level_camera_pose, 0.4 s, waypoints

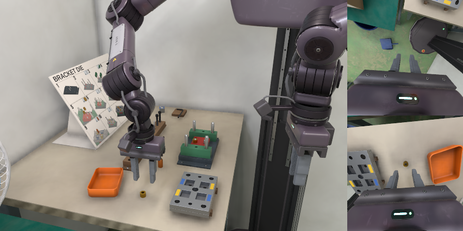R -86 473 674, 0 100 0, -96 0 26, 37. L 247 346 496, -1 100 0, 14 0 99, 24. Camera 531, 0 39 92, 100 1 0
R479618419500600500404500526037 L562586374499600500514500599024

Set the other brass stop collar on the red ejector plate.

R477627416500600500404500526037
